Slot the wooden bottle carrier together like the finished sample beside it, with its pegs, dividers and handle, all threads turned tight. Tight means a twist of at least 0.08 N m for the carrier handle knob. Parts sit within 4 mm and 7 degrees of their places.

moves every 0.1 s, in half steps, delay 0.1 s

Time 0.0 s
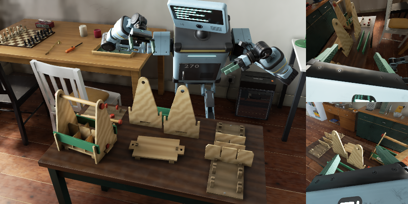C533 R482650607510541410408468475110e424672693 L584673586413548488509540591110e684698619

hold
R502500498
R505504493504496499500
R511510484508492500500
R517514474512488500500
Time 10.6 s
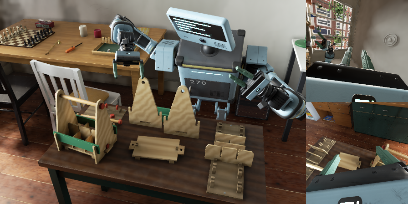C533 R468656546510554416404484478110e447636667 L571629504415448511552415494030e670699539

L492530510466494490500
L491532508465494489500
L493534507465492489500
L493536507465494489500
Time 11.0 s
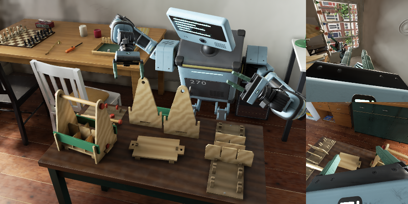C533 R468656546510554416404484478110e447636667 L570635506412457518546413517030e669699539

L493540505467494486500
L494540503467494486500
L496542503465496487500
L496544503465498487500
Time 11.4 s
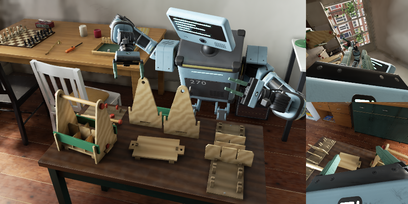C533 R468656546510554416404484478110e447636667 L568644508407472523536418545030e670699539

L496544501467498486500
L498544498467498486500
L500544498467500486500
L500528500480500492500
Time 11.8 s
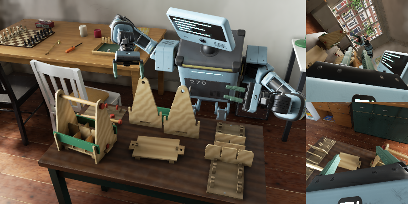C533 R468656546510554416404484478110e447636667 L567654508404488527527430566030e670698539

L500508500
hold
hold
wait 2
L502520498484500493500
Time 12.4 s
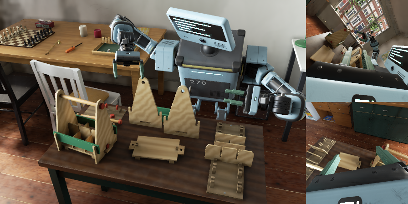C533 R468656546510554416404484478110e447636667 L567658508404494528525436572030e670698539

L504542497471502487500
L505552495466502484500
L507554493468502482500
L510554490468504482500
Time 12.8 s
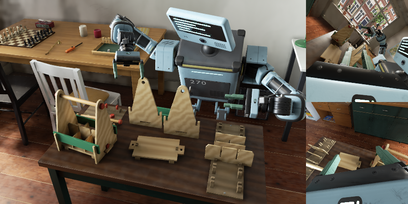C533 R468656546510554416404484478110e447636667 L568665507404506529521448582030e671697539

L512554489468506482500
L514554489468506482500
L518554488468506482500
L520554488469508480500
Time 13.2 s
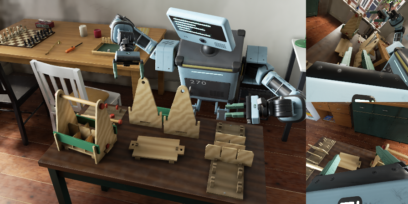C533 R468656546510554416404484478110e447636667 L570677505407525528519467593030e671697539

L522554486471508479500
L526554485471510479500
L529554484471510477500
L532554486473512477500
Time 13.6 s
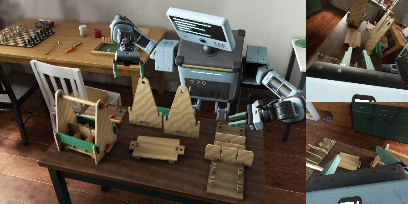C533 R468656546510554416404484478110e447636667 L575690501414545526522487597030e672695539

L532554486475512478500
L520562490485508487500
L506570497
L500572502
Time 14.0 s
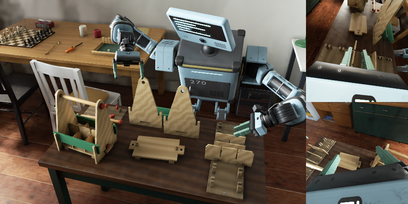C533 R468656546510554416404484478110e447636667 L581702498424561522528500596030e673696540

L500566502
L500554500
L500540500
L500522500
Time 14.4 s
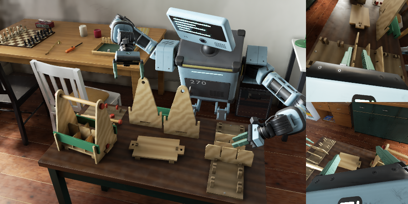C533 R468656546510554416404484478110e447636667 L581717498424561523529500596030e674702542

hold
hold
hold
hold
L488520502
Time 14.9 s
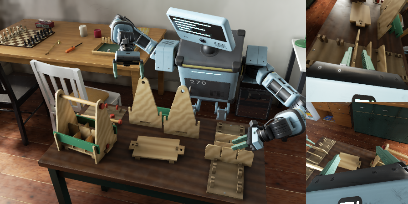C533 R468656546510554416404484478110e447636667 L581719498424561523528500596030e674703542

L478540504e496510501
L478544504e496510501
L484532503e494514501
L490518502
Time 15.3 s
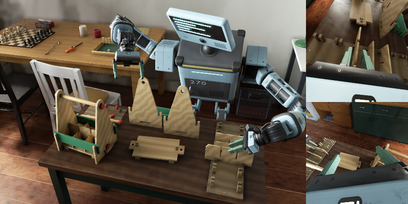C533 R468657546510554416404484478110e447636667 L578726499424561523528500596030e673705542

hold
hold
hold
L500500500500498500470
hold
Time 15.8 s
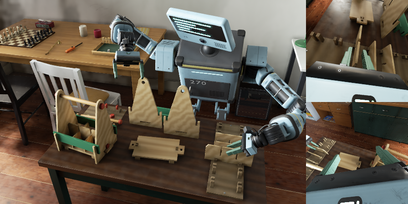C533 R468656546510554416404484478110e447636667 L577728499424561523528500596030e672706542

hold
hold
hold
hold
L498484500
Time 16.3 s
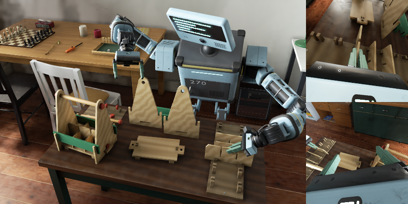C533 R468656546510554416404484478110e447636667 L577728499424561522528500596006e673706542

L496456501
L477442509498500500500
L443448521496498501500
L418464530494494501500
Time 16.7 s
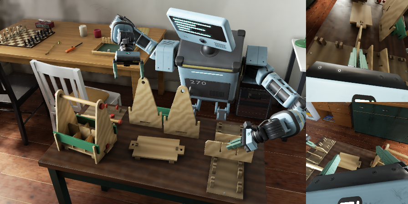C533 R468656546510554416404484478110e447636667 L575720500423561521527501596006e672703541

L407478533494494501500
L403486533494494503500
L400490532494496503500
L400494530494498501500e437492478
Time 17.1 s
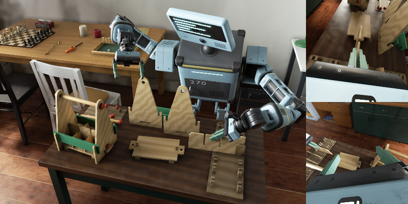C533 R468656546510554416404484478110e447636667 L555715508422561516523505597006e663702537

L398496528494498501500e428488477
L399498526494498501500
L399500524
L399500524496500503500
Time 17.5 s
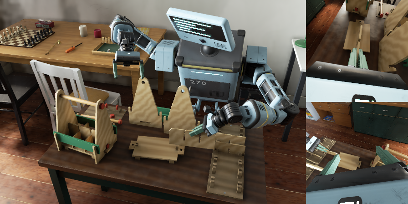C533 R468657546510554416404484478110e447636667 L535714514422561512522509597006e647701532

L399502524494500503500
L399506526492498502500
L401510528492496502500
L413514525490496502500
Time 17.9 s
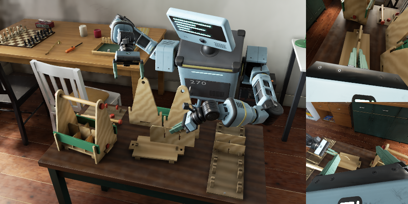C533 R468656546510554416404484478110e447636667 L510715521421560510522513597006e627700532

L431516520490494502500
L458512512
L485506505498498500500
L498502500
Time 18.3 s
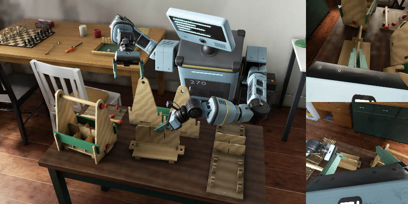C533 R468656546510554416404484478110e447636667 L494718526420560503518519597006e614699534

hold
hold
L502502500
L502508500
L502512498
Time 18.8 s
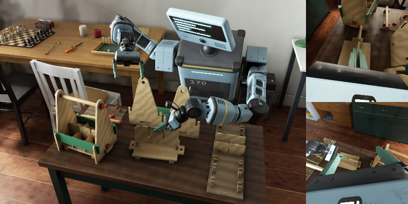C533 R468656546510554416404484478110e447636667 L494718526420560503518519597006e614699534

L500510498
L500510500
L500510500
L500508500
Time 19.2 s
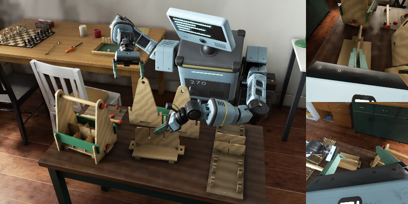C533 R468656546510554416404484478110e447636667 L494721526420560503518519597006e614701534

L500504502
L501504504
L501504506
L501504506
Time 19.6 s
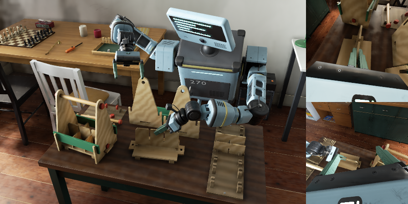C533 R468656546510554416404484478110e447636667 L494722526420560503518519596006e614701534

hold
L500504502
L500504498504500499500
L499504494510500498500
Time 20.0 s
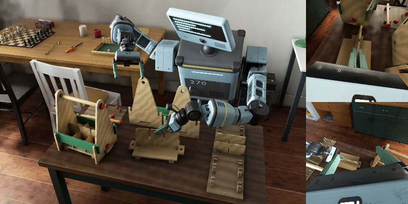C533 R468656546510554416404484478110e447636667 L495722527420560503518519596006e615702534

L498502492512500498500
L498502490512498498500
L498502490512498498500
L498504490512500498500
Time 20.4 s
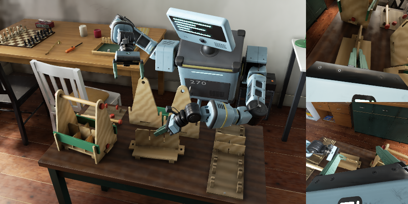C533 R468656546510554416404484478110e447636667 L494723525421561507518511598006e613702535

L498504490512500498500
L498506490512500498500
L498508492508500498500
L499510496
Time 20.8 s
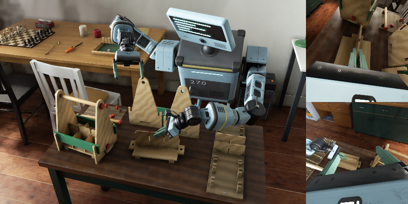C533 R468656546510554416404484478110e447636667 L494723523422561514518501598006e611703536

L500514498
L500518498
L500520498
L500502498
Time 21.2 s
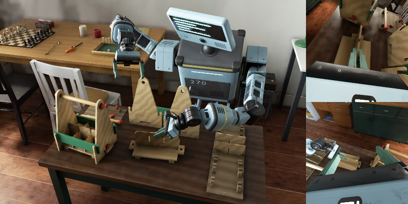C533 R468656546510554416404484478110e447636667 L494724523422561514518500598006e610703536

hold
hold
hold
hold
hold
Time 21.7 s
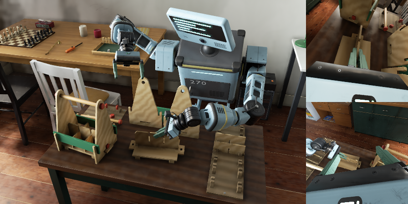C533 R468656546510554416404484478110e447636667 L494724523422561515518500598006e610703536

L500500500500500500500
hold
hold
hold
L500500500500500500524
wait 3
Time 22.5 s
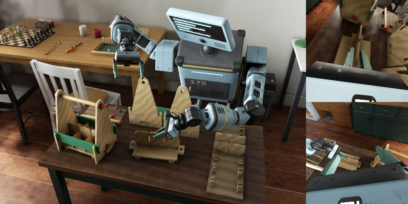C533 R468656546510554416404484478110e447636667 L494724523422561515518499598026e610703536

hold
L516484497
L536466495
L561464490
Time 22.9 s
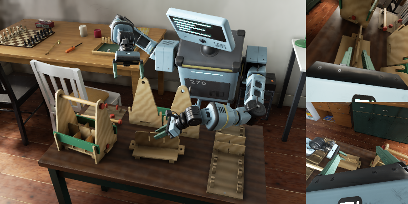C533 R468657546510554416404484478110e447636667 L496721523422561515518500598030e612702535

L581474488500502498500
L595484485500504498500
L600494489500504498500
L600506491499504496500
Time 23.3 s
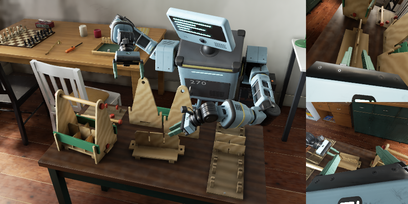C533 R468656546510554416404484478110e447636667 L514716519423562515520500598030e627701532

L598510493
L599514495500504498500
L599516497
L597516495500504498500
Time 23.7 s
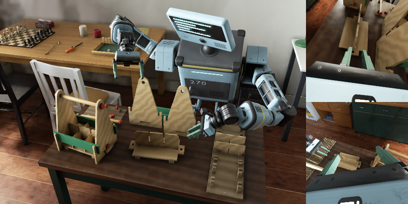C533 R468656546510554416404484478110e447636667 L537718517424563516522501598030e647704533

L597518495500506498500
L597518493
L597520493502504498500
L597520493
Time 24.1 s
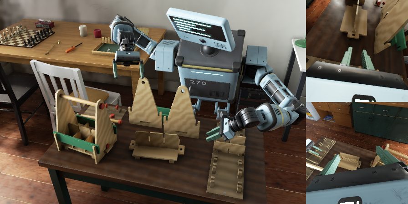C533 R468656546510554416404484478110e447636667 L558722515425564518524501597030e665706538

L597518493e571494539
L597520493500504498500e567490540
L593518494
L580518494
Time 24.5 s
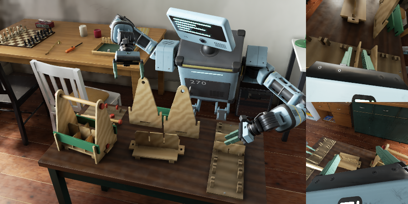C533 R468656546510554416404484478110e447636667 L580727513426565520527501596030e680705547

L562514496500502500500
L536508497
hold
hold
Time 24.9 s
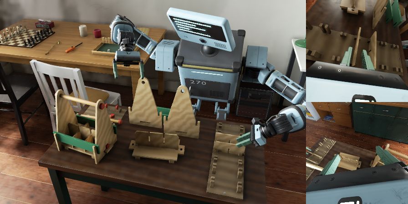C533 R468656546510554416404484478110e447636667 L591729512426565521528501596030e689704553

hold
L490520502
L480540504
L478542504
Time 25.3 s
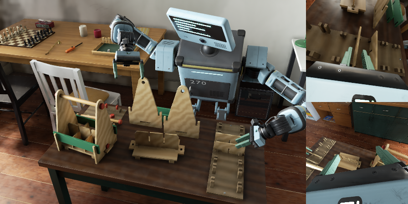C533 R468656546510554416404484478110e447636667 L590732513427565521528501596030e688705553

L482534503
L491520504
hold
hold
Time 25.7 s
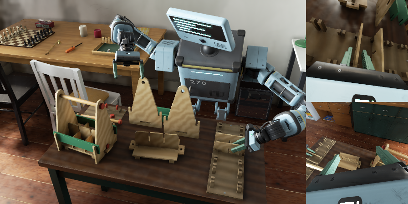C533 R468656546510554416404484478110e447636667 L587738513427565521528501596030e686708552

R500500500500500500460 L500498500500500500470
R500500500500500500460
R500500500500500500460 L500500500
R500500500500500500460
R500500500500500500460
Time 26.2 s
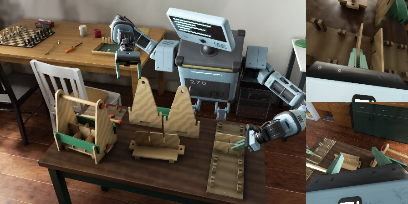C533 R468656546510554416404484478079e447636667 L587738513427565521528501596006e686708552

R500500500500500500471
hold
hold
L500496500
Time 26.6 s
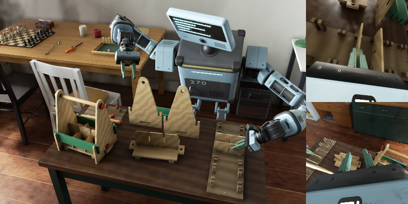C533 R468656546510554416404484478036e447636667 L587738513427565521528501596006e686708552

L500472500
L500444498
L500420500
L500404500e499460486
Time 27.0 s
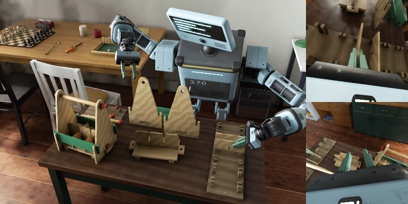C533 R468656546510554416404484478036e447636667 L587732513427565521528501596006e686706551

L500398500
L500398500
L500410500
L500426500
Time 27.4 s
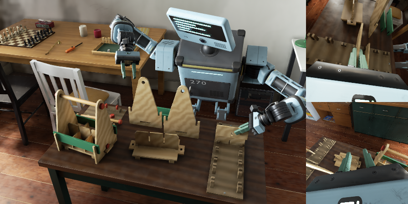C533 R468656546510554416404484478036e447636667 L587710513427565520528501596006e685698548

L500458500
hold
hold
hold
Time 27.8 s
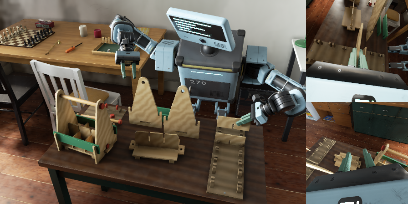C533 R468656546510554416404484478036e447636667 L587700513427565521528501596006e684694546

hold
hold
B497497500
B492492501
B487486502
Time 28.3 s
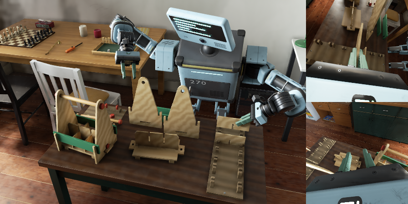C533 R468657546510554416404484478036e447636667 L587700514427565521528501596006e683695547

B482481503
B477477503
B473473503
B470469504
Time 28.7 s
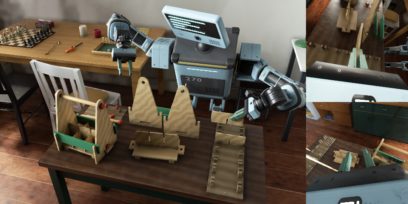C533 R462657557511554416404484477036e441636676 L582700525426565520527501596006e679695557

B467467504
B465465504
B465464504
B466464505
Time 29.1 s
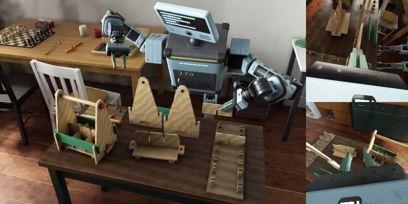C533 R453656574512554416404484476036e431636692 L573700544426565519526501597006e670695576

B467466505
B468468504
B471471503
B475475503
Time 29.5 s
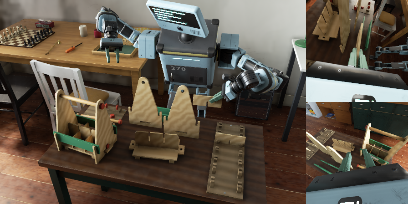C533 R444656591513554417404484475036e420636708 L564700562426565518525501597006e661695596

B479478503
B484483502
B489489502
B494494501
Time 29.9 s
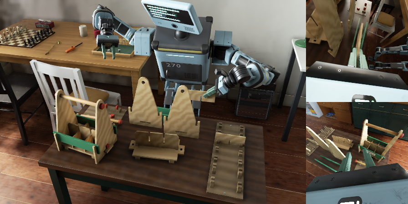C533 R438656600514553417405484474036e413636719 L558700573426565518524501597006e654695609

hold
hold
hold
hold
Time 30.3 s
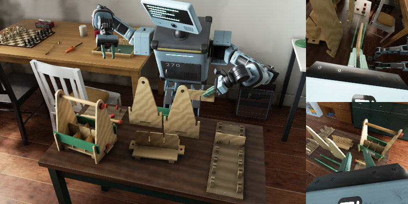C533 R438656601514554417405484474036e412636721 L558700573426565518524501597006e653695611

hold
hold
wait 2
R496500501
R488502502
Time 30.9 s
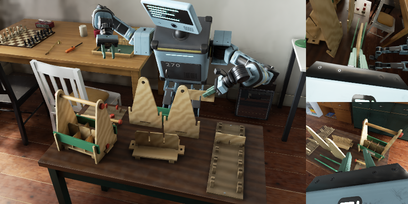C533 R438656601514554417405484474036e412636721 L558700574426565518524501597006e653695611

R479504506500502498500
R467504509500504498500e493516514
R457506510499504496500e493518516
R452512514501506496500
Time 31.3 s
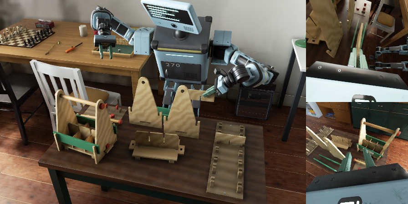C533 R433657602513553416404485475036e410639723 L558700574426565518524501597006e653695611

R446518517501506496500
R440526518501504494500e481546518
R440534518502502491500e481550516
R444540517504500491500e480554512
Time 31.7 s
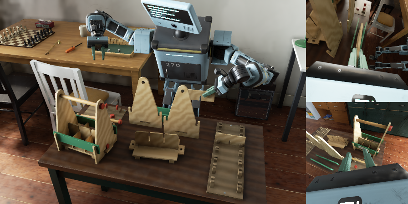C533 R422661606513553416403489479036e407647727 L558700574426565518524501597006e653695611

R451548512504496491500e479558506
R459558508504492491500e479562498
R470564504504490491500e480566494
R484568499504486489500e481570485
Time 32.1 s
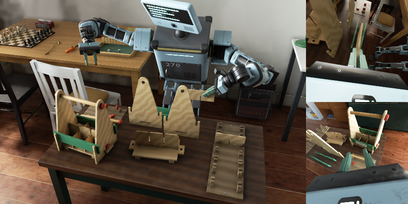C533 R411671609519554418403497475036e402660728 L558700574426565518524501597006e654694611

R498570492506482491500e482566473
R513572485507478493500e483564467
R528570478505474493500e486562458
R542564473503470493500e488556449
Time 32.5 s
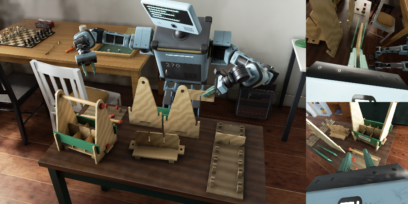C533 R410687607534555424408505462036e398675723 L558700574426565518524501597006e653695610

R551564472503468495500e491550443
R561554470502466500500e495538442
R568546470500464502500e498528437
R572540472500462502500e501522435
